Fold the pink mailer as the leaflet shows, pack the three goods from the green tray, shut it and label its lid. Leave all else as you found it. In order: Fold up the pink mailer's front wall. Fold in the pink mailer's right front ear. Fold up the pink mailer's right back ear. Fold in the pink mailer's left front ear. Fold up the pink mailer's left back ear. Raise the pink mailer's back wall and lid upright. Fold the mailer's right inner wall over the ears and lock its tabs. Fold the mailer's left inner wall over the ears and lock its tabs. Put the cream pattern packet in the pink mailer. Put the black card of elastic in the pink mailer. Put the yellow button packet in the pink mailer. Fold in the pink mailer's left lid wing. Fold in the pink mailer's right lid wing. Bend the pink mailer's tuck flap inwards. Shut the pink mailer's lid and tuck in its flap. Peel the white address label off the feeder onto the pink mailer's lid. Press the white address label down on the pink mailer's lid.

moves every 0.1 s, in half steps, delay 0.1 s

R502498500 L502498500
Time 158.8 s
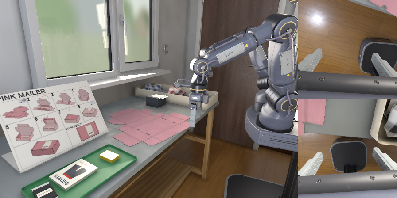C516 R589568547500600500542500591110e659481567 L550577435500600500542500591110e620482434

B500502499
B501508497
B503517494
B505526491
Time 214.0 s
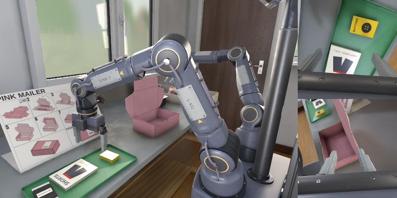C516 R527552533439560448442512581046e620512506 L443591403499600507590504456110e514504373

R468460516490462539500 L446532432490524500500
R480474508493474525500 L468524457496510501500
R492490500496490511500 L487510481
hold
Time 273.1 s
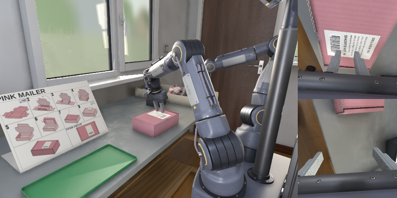C516 R562577517467591527431458558110e650499474 L517589498522594526423500564028e534505417

L505520497
R500498498 L502518498
L500514498
hold
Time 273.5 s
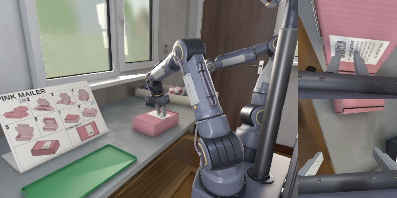C516 R562577517467591527431458559110e650499474 L518592497521594527423499564028e534504416

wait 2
L500500498
L501482494498504500540
L496452479497514505540
L488426457495526513540
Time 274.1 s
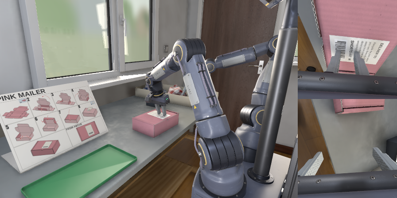C516 R562577518468591527431458559110e650499474 L518592497522594526424500565028e534504416

L473430431494534519540
L462452413492538519540
L454472403492538519540
L451484400492536519540
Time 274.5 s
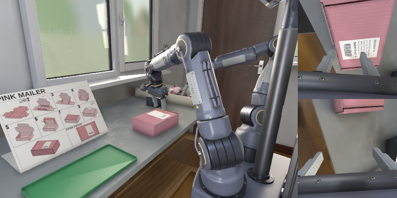C516 R562577517467591527431458559110e650499474 L513579484515597518441494581062e535499405

L449486398494538521533
L451486398494538521500
L451488398492538521500
L451488400492538521500
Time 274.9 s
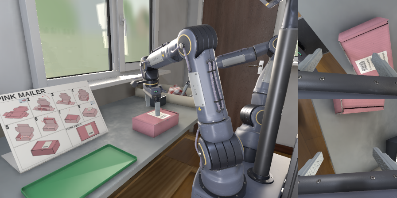C516 R562577517467591527431458559110e650499474 L503575463505599511466491594110e534496389

L458488414493532517500
L468490434493524513500
L483496462
L496498487500504502500
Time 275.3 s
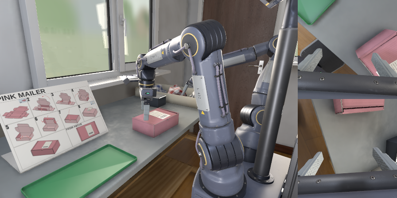C516 R562577517468591527431458559110e650499474 L494573445494600506490493599110e534496376

hold
hold
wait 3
L502498500
hold
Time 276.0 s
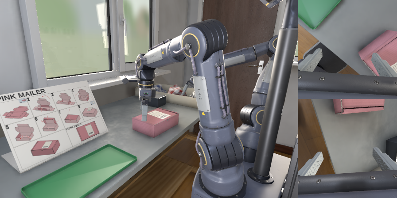C516 R562577517468591527431458559110e650499474 L493573444493600506492494599110e534496374

hold
hold
hold
hold
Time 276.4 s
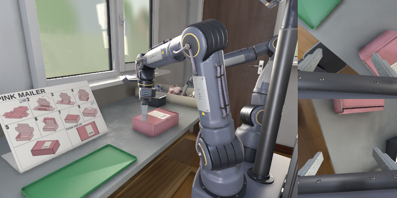C516 R562577517468591527431458559110e650499474 L493573444493600506492494599110e534496374

hold
hold
hold
hold
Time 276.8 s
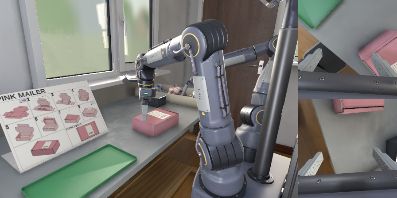C516 R562577517468591527431458559110e650499474 L493573444493600506492494599110e534496374

done
